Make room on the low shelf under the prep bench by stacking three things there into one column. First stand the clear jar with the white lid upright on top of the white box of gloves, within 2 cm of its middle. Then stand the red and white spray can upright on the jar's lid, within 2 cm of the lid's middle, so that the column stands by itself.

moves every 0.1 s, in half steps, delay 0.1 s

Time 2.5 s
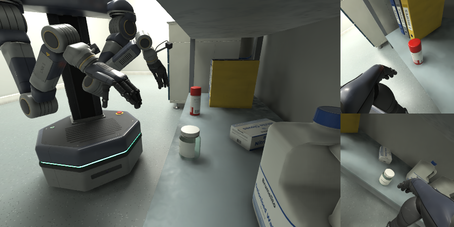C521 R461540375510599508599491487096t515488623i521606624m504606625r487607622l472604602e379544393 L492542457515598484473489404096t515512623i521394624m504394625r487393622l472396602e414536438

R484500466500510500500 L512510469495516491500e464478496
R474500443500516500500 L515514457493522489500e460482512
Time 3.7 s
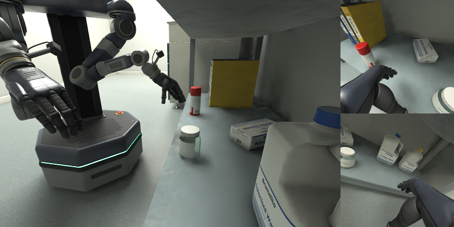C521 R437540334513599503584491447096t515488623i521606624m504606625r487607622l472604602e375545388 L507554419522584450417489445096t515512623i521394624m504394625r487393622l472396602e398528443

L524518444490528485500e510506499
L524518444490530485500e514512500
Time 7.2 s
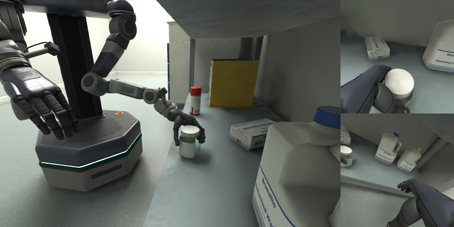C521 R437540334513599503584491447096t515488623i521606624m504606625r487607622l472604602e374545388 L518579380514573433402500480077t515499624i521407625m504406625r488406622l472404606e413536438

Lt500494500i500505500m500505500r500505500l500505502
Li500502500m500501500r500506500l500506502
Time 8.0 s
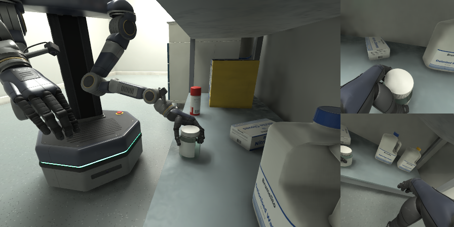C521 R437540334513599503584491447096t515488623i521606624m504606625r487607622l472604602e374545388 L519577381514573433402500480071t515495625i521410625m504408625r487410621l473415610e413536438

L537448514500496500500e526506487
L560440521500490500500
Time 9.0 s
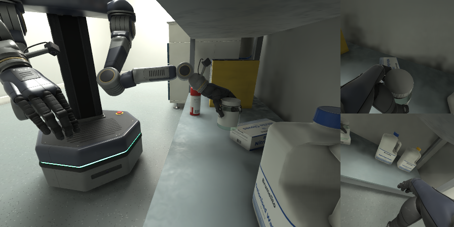C521 R437540334513599503584491447096t515488623i521606624m504606625r487607622l472604602e374545388 L563554396532573440412500453071t516495624i521410625m504408625r487410621l473415610e445527414

L597482533500478500500
L597488531498480500500
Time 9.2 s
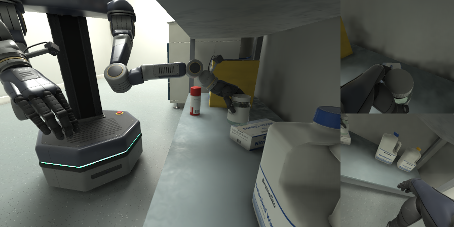C521 R437540334513599503584491447096t515488623i521606624m504606625r487607622l472604602e374545388 L574552399537574443416500446071t516495624i521410625m504408625r487410621l473415610e455522410

L589496530498482498500
L575502527500484498500e569462494
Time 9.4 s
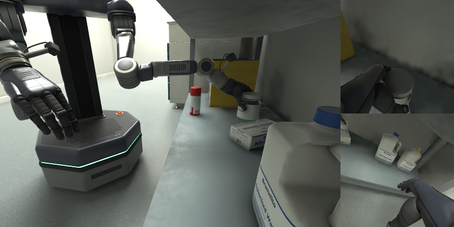C521 R437540334513599503584491447096t515488623i521606624m504606625r487607622l472604602e374545388 L585552403541573445420500440071t516495624i521410625m504408625r487410621l473415610e464518409

L554506518500490498500
L535508510500494500500
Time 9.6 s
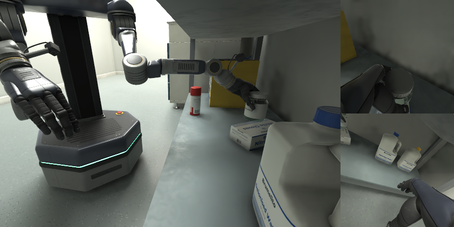C521 R437540334513599503584491447096t515488623i521606624m504606625r487607622l472604602e374545388 L592553405543573447423500437071t516495624i521410625m504408625r487410621l473415610e471515409

L516506504500498500500
hold
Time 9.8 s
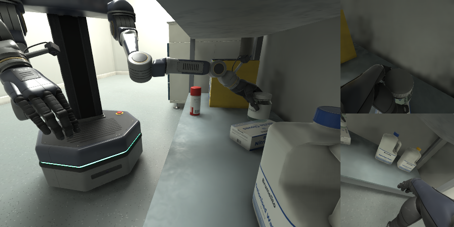C521 R437540334513599503584491447096t515488623i521606624m504606625r487607622l472604602e374545388 L594554406543573448423500436071t516495624i521410625m504408625r487410621l473415610e473514410

hold
hold
hold
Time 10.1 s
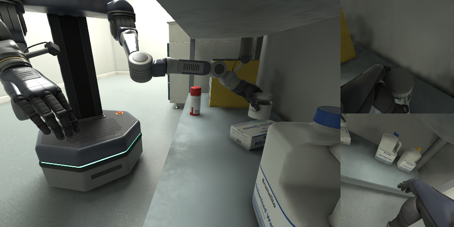C521 R437540334513599503584491447096t515488623i521606624m504606625r487607622l472604602e374545388 L594554406544573448423500436071t516495624i521410625m504408625r487410621l473415610e473514410

hold
L498496502t500470496i499517499r501505500
hold
L498496500
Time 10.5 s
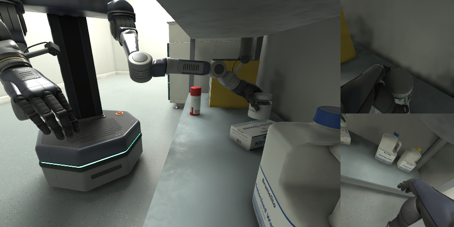C521 R437540334513599503584491447096t515488623i521606624m504606625r487607622l472604602e374545388 L594554406544573448423500436071t515495624i521410625m504408625r487410621l473415610e473514410

L498496500
hold
hold
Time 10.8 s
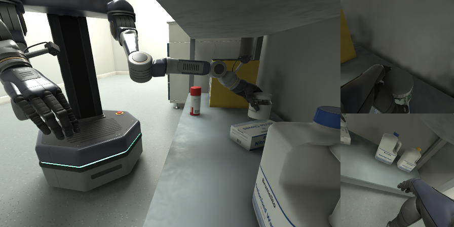C521 R437540334513599503584491447096t515488623i521606624m504606625r487607622l472604602e374545388 L594553406544573448423500436071t515495624i521410625m504408625r487410621l473415610e472514410

L509504505
L519512508500500498500
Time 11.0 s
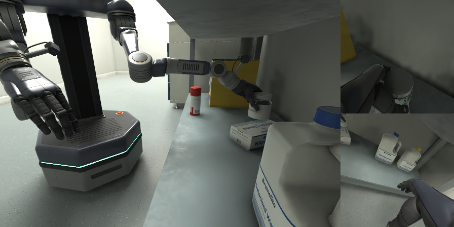C521 R437540334513599503584491447096t515488623i521606624m504606625r487607622l472604602e374545388 L594554406543573448423500436071t515495624i521410625m504408625r488410621l473415610e473514410

L521518508502500498500
L517522508502500498500
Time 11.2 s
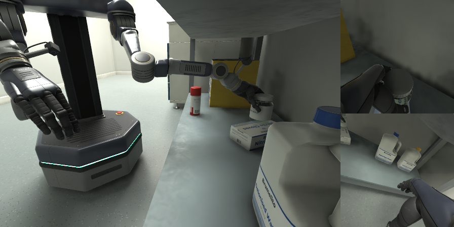C521 R437540334513599503584491447096t515488623i521606624m504606625r487607622l472604602e374545388 L597556407544573448423501436071t515495624i521410625m504408625r487410621l473415610e476514412

L511520505
L504518504
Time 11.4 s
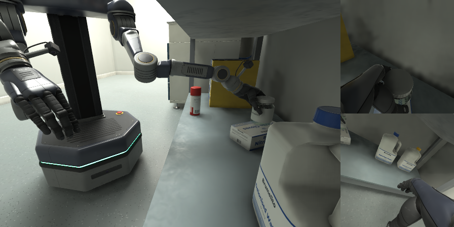C521 R437540334513599503584491447096t515488623i521606624m504606625r487607622l472604602e374545388 L599559408544573448423501436071t515495624i521410625m504408625r488410621l473414610e477515413

L500514502
L500512502
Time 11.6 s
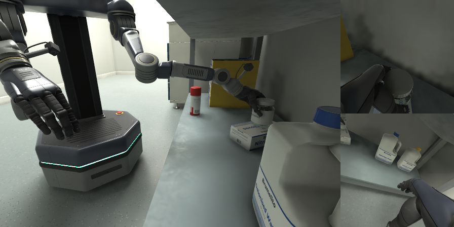C521 R437540334513599503584491447096t515488623i521606624m504606625r487607622l472604602e374545388 L599561408544573448423502436071t515495624i521410625m504408625r488410621l473414610e478516414

L500506500
hold
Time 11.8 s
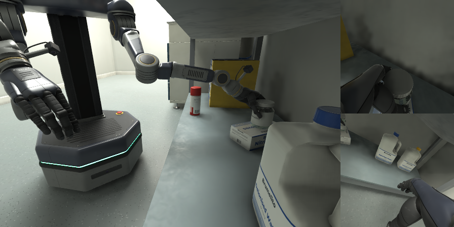C521 R437540334513599503584491447096t515488623i521606624m504606625r487607622l472604602e374545388 L599562408545573448423502436071t515495624i521410625m504408625r488410621l473414610e478516414

hold
L498498502t500477499i500513501m500507500r501504500l499497499
L496498502t500492500i500504500m500503500r500501500l500499500
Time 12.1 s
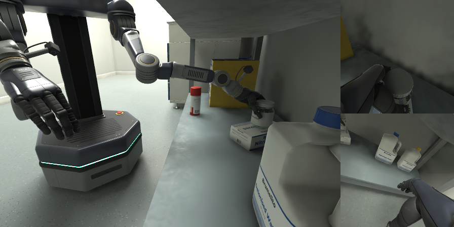C521 R437540334513599503584491447096t515488623i521606624m504606625r487607622l472604602e374545388 L599562408544573448423502436071t515495624i521410625m504408625r488410621l473414610e478516414

Lt500501500i500499500m500499500r500499500
L498498502t500502500i500498500m500498500r500498500l500498499
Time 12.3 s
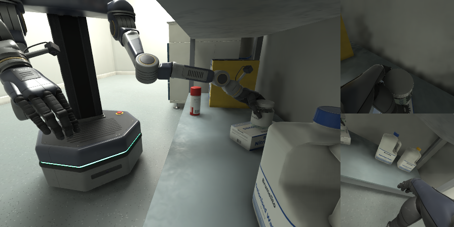C521 R437540334513599503584491447096t515488623i521606624m504606625r487607622l472604602e374545388 L599562408544573448423502436073t515496624i521409625m504407625r487410621l473414610e478516414

L498498504t500503500i500497500m500497500r500496500l500497499
L495498506t500503500i500496500m500496500r500495500l500496499
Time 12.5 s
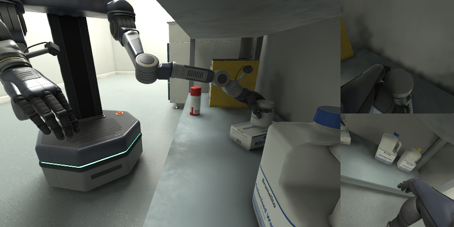C521 R437540334513599503584491447096t515488623i521606624m504606625r487607622l472604602e374545388 L599562408544573448423501436077t515498624i521407625m504405625r488408621l473413610e478516414

L489494511t500513499i500490500m500489500r500489500l500489496
L484492518t500514499i500490500m500489500r500487500l500488495
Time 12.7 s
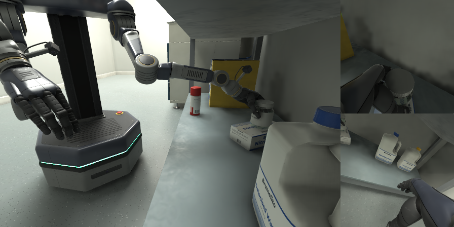C521 R437540334513599503584491447096t515488623i521606624m504606625r487607622l472604602e374545388 L597562410544573448423502436091t515505624i521400625m504399626r487401622l472406607e477517414

L477490528i500491499m500492500l499488494
L468488537
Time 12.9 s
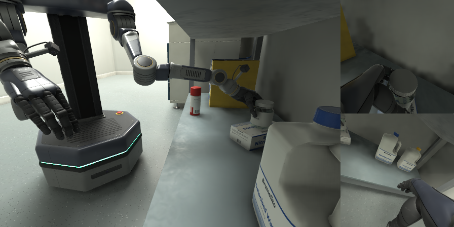C521 R437540334513599503584491447096t515488623i521606624m504606625r487607622l472604602e374545388 L595561412544573448423502436096t515512623i521396625m504394625r487395622l472400605e474519414

L457484543l500496498
L448480548l500496498
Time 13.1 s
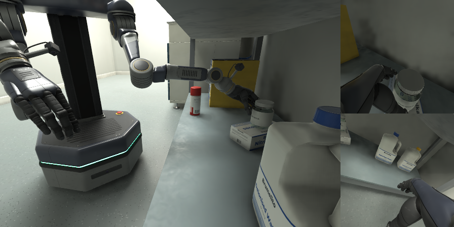C521 R437540334513599503584491447096t515488623i521606624m504606625r487607622l472604602e374545388 L591560417545573448423502436096t515513623i521394624m504394625r487394622l472399604e470523415

L437476555500498500500e447530508
L427474558500494500500e439528507
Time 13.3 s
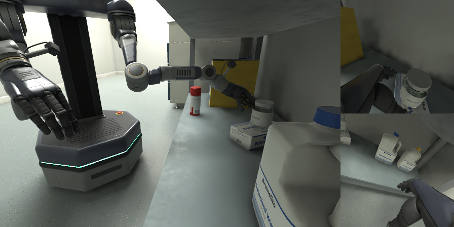C521 R437540334513599503584491447096t515488623i521606624m504606625r487607622l472604602e374545388 L584557423545573449424502435096t515513623i521394624m504394625r487394622l472396603e464526416

L417472555498482498500e424518497
L412472552498470496500e414498480
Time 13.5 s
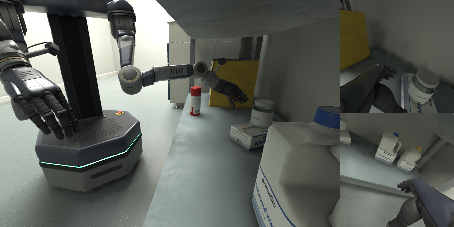C521 R437540334513599503584491447096t515488623i521606624m504606625r487607622l472604602e374545388 L575554429549572451428502431096t515513623i521394624m504394625r487394622l472396602e455529416

L408470546496464496500e409474466
L407468542496464496500e410454458
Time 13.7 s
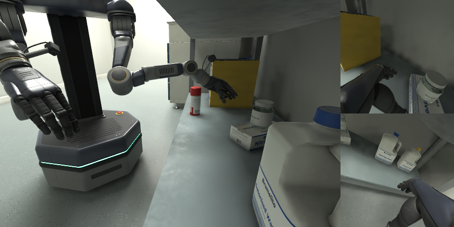C521 R437540334513599503584491447096t515488623i521606624m504606625r487607622l472604602e374545388 L565550435557571458438503422096t515513623i521394624m504394625r487394622l472396602e445526413

L405470540498464496500
L403472539498464498500
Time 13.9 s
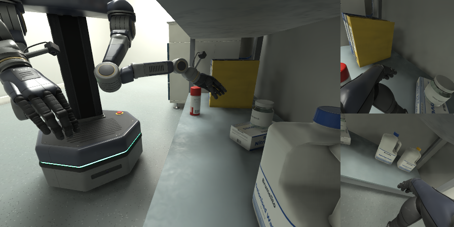C521 R437540334513599503584491447096t515488623i521606624m504606625r487607622l472604602e374545388 L555547440563569465449503414096t515513623i521394624m504394625r487394622l472396602e435520408

L405474542496464498500
L408480550496462496500
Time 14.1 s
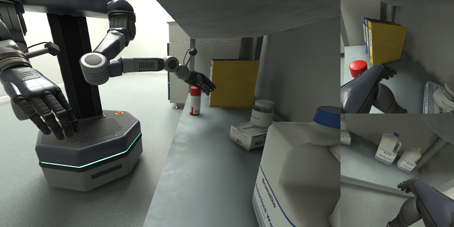C521 R437540334513599503584491447096t515488623i521606624m504606625r487607622l472604602e374545388 L545544445569568473462503408096t515513623i521394624m504394625r487394622l472396602e427509403

L415488559498464496500e462396465
L422496566496464496500e476424481
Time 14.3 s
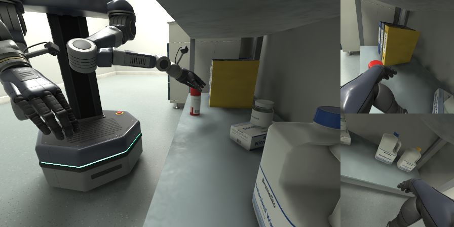C521 R437540334513599503584491447096t515488623i521606624m504606625r487607622l472604602e374545388 L535542452573566483475503403096t515513623i521394624m504394625r487394622l472396602e422498400

L433510575496464496500
L443522578496464496500
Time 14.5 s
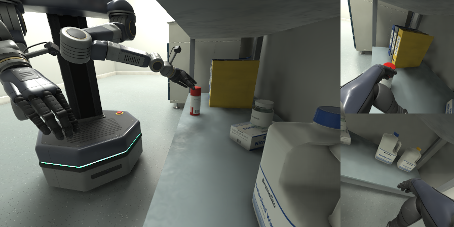C521 R437540334513599503584491447096t515488623i521606624m504606625r487607622l472604602e374545388 L528543460576565492489502401096t515513623i521394624m504394625r487394622l472396602e420494399

L452532583496466498500
L460538584498468498500
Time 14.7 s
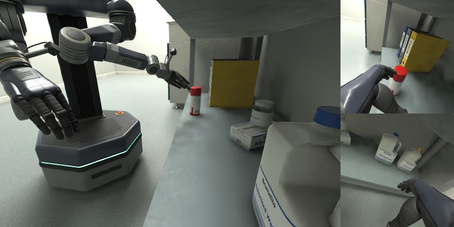C521 R437540334513599503584491447096t515488623i521606624m504606625r487607622l472604602e374545388 L522546470577564502502500400096t515513623i521394624m504394625r487394622l472396602e420497400

L469536577498480498500
L476528566
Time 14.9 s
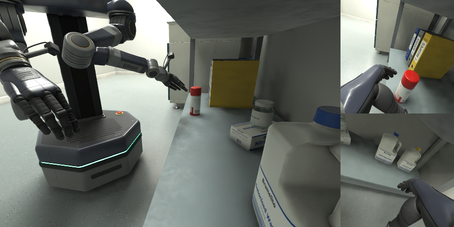C521 R437540334513599503584491447096t515488623i521606624m504606625r487607622l472604602e374545388 L519550478578563508510499401096t515513623i521394624m504394625r487394622l472396602e423501400

L484516551
L490506533
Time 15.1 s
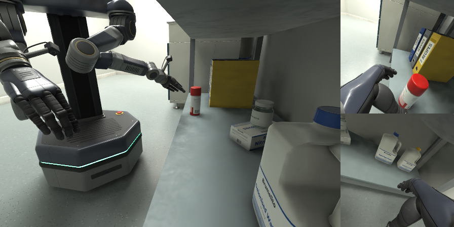C521 R437540334513599503584491447096t515488623i521606624m504606625r487607622l472604602e374545388 L517552484578563508510500401096t515513623i521394624m504394625r487394622l472396602e422507403

L494502515
L497502506
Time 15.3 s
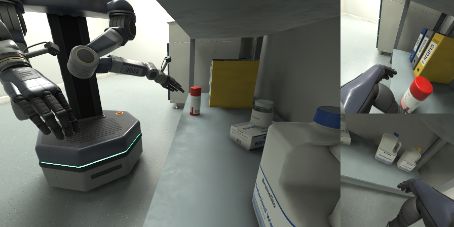C521 R437540334513599503584491447096t515488623i521606624m504606625r487607622l472604602e374545388 L516552486578563508510499401096t515513623i521394624m504394625r487394622l472396602e420510406

hold
hold
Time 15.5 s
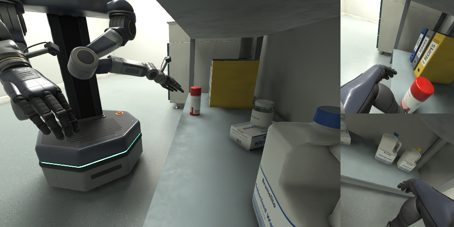C521 R437540334513599503584491447096t515488623i521606624m504606625r487607622l472604602e374545388 L516553487577563508510500401096t515513623i521394624m504394625r487394622l472396602e420510406

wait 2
L502500500
hold
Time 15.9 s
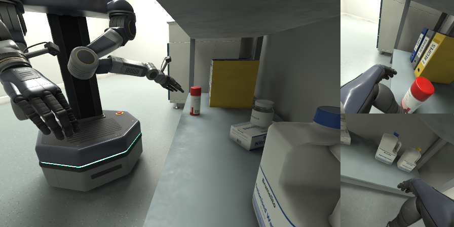C521 R437540334513599503584491447096t515488623i521606624m504606625r487607622l472604602e374545388 L516553486577563508510499401096t515513623i521394624m504394625r487394622l472396602e421510406

hold
hold
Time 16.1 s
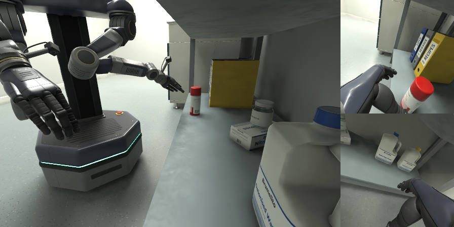C521 R437540334513599503584491447096t515488623i521606624m504606625r487607622l472604602e374545388 L516553486577563508510500401096t515513623i521394624m504394625r487394622l472396602e421510406

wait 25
L512512503t500494502i500506502m500503500r500504500l500502501
L528524503m500505500r500505500l500503502
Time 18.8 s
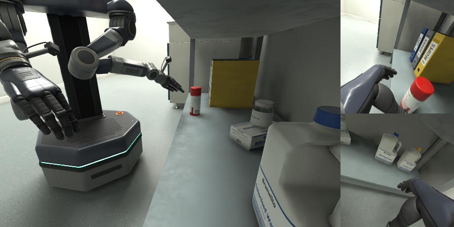C521 R437540334513599503584491447096t515488623i521606624m504606625r487607622l472604602e374545388 L517554487577563508510499401096t515512623i521395624m504394625r487394622l472396602e422511406

L546536505i500505501r500505500
L558544507t500496501m500499500l500502501
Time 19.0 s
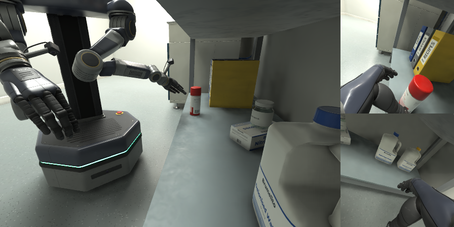C521 R437540334513599503584491447096t515488623i521606624m504606625r487607622l472604602e374545388 L522558487577563508510500401094t515507624i521400626m504398625r487398622l472398604e427514406

L559548509t500488502i500505501m500501500l500502501
L556546506t500496501i500502501m500502500e562524507
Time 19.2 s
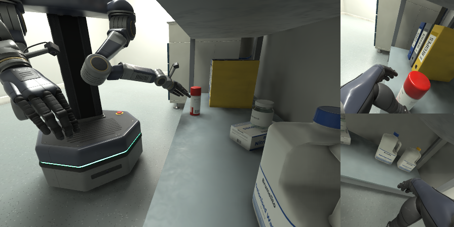C521 R437540334513599503584491447096t515488623i521606624m504606625r487607622l472604602e374545388 L529563488577563508511500401090t516504625i521401626m504397625r487399622l472400604e435518407

L548540505t500487502i500507502m500506500e554518506
L540532504t499507498i500498499m500502500l500499500e546512505
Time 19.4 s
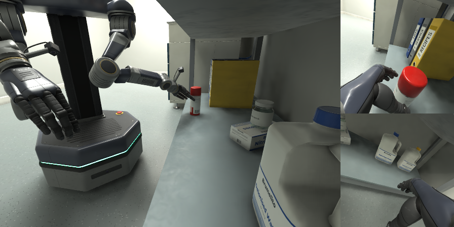C521 R437540334513599503584491447096t515488623i521606624m504606625r487607622l472604602e374545388 L535568488577563508510500401083t516500626i521403627m504400625r487399622l472400605e441520407

L528522503t500497500i500501500m500501500l500499500e534506506
L518514502t500510498i500495498m500499500e522504504
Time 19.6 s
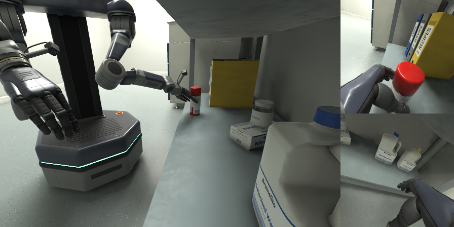C521 R437540334513599503584491447096t515488623i521606624m504606625r487607622l472604602e374545388 L538571489577563508510500401084t515501626i521403626m504401625r487399622l472399604e445521408

L508506501i500497499m500499500l500501500
hold
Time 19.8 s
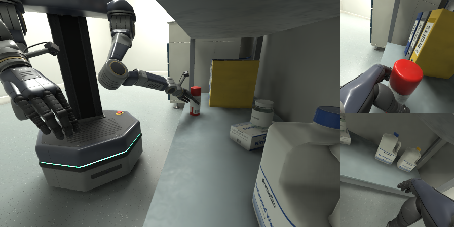C521 R437540334513599503584491447096t515488623i521606624m504606625r487607622l472604602e374545388 L539572489577563508510500401088t515504625i521401626m504401625r487399622l472400604e446521408

hold
L500500502
Lt500497500i500504500m500504500r500504500l500515505
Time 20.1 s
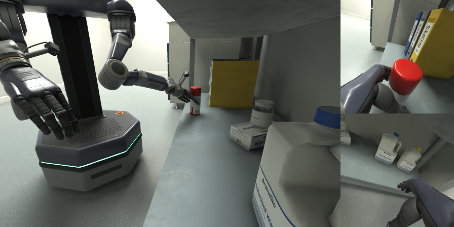C521 R437540334513599503584491447096t515488623i521606624m504606625r487607622l472604602e374545388 L539572489577563508510500401091t515506625i521400625m504400625r487399622l472400604e446521408

Lt500496500i500505500m500505500r500505500l501518505
Li500505500r500505500
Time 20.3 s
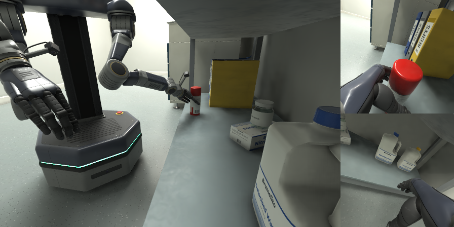C521 R437540334513599503584491447096t515488623i521606624m504606625r487607622l472604602e374545388 L539572489577563508510500401084t515503625i521405625m504404625r488403621l472415609e446521408

Lt500497500i500505500m500505500r500505500l500508501
Lt500497500i500505500m500505500r500505500l500505500
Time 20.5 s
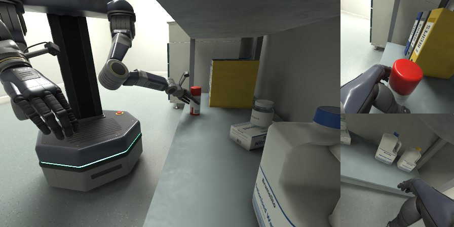C521 R437540334513599503584491447096t515488623i521606624m504606625r487607622l472604602e374545388 L539572489577563508510500401081t515502625i521406625m504405625r488405621l473418609e446521408

Lt500497500i500505500m500505500r500505500l500505500
Lt500497500i500505500m500505500r500505500l500505500
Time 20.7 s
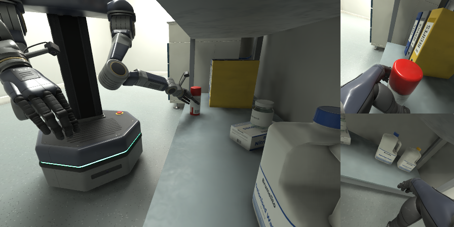C521 R437540334513599503584491447096t515488623i521606624m504606625r487607622l472604602e374545388 L539572489577563508510500401075t515500625i521410625m504409625r488408621l473421609e446521408

Lt500497500i500505500m500505500r500505500l500505500
Lt500497500i500505500m500505500r500505500l500505500
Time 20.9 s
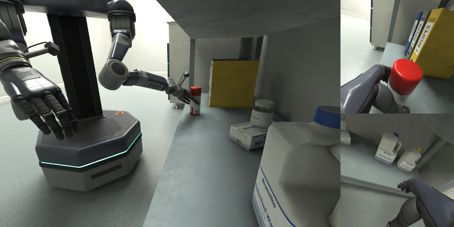C521 R437540334513599503584491447096t515488623i521606624m504606625r487607622l472604602e374545388 L539572489577563508510500401071t515498625i521413625m504412625r488411621l472424609e446521408

Lt500497500i500505500m500505500r500505500l500505500
Lt499497500i501500500m500499500r500505500l500505500
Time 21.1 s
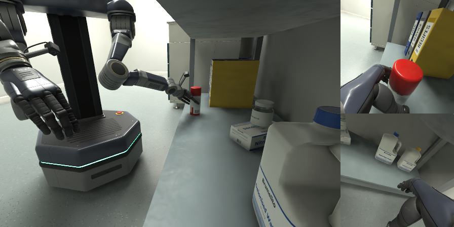C521 R437540334513599503584491447096t515488623i521606624m504606625r487607622l472604602e374545388 L539572489577563508510500401066t516496625i521416625m504415626r488415621l472428609e446521408

Lt499497500i500499500m500499500r500505500l500505500
Li500498500m500498500r500505500l500505500
